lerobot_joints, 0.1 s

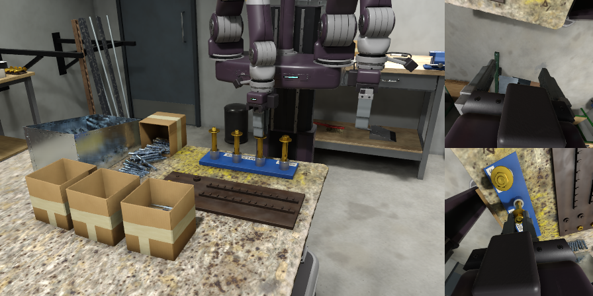R joints -38 32 22 107 -1 19 -41, 345 30 127, 1 0 -100, 98 -18 1, 18. L joints 20 19 17 112 0 31 -109, 388 305 215, 0 0 -100, -100 0 0, 94. Torso joints 901. Base. Camera 1328 311 509, -85 -35 -39, -37 93 -2
{"right_j1.pos": -37.6, "right_j2.pos": 31.8, "right_j3.pos": 22.0, "right_j4.pos": 106.8, "right_j5.pos": -0.9, "right_j6.pos": 18.6, "right_j7.pos": -41.0, "right_grip.pos": 20, "left_j1.pos": 19.5, "left_j2.pos": 19.4, "left_j3.pos": 16.9, "left_j4.pos": 112.2, "left_j5.pos": 0.2, "left_j6.pos": 31.3, "left_j7.pos": -109.4, "left_grip.pos": 100, "t1.pos": 901.2, "forward.pos": 0.0, "left.pos": 0.0, "turn_left.pos": 0.0}

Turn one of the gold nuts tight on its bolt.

{"right_j1.pos": -37.5, "right_j2.pos": 31.9, "right_j3.pos": 22.2, "right_j4.pos": 106.4, "right_j5.pos": 0.4, "right_j6.pos": 19.1, "right_j7.pos": -14.4, "right_grip.pos": 11, "left_j1.pos": 19.5, "left_j2.pos": 19.4, "left_j3.pos": 16.9, "left_j4.pos": 112.2, "left_j5.pos": 0.2, "left_j6.pos": 31.2, "left_j7.pos": -109.5, "left_grip.pos": 100, "t1.pos": 901.3, "forward.pos": 0.0, "left.pos": -0.1, "turn_left.pos": 0.0}
